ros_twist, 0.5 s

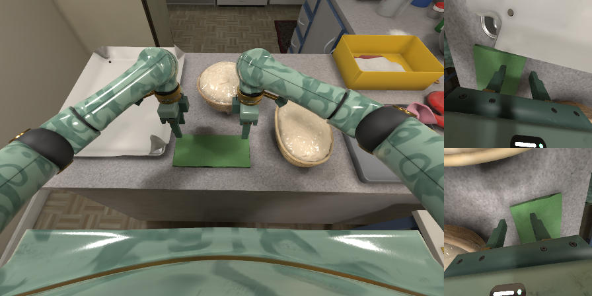R 459 -71 57, -11 1 -99, -99 3 11, 48. L 464 136 57, -12 -6 -99, 99 -4 -11, 48. Base. Head 0 60. Camera 105 0 548, 50 0 -87, 0 -100 0

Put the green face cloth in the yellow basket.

right_twist: {linear: {x: 0.003, y: 0.000, z: -0.065}, angular: {x: 0.00, y: 0.03, z: 0.00}}
right_gripper: {position: 0.048}
left_twist: {linear: {x: 0.003, y: 0.003, z: -0.064}, angular: {x: 0.01, y: 0.03, z: 0.00}}
left_gripper: {position: 0.048}
cmd_vel: {linear: {x: 0.000, y: 0.000}, angular: {z: 0.000}}
head: {pan: 0.00, tilt: 0.00}
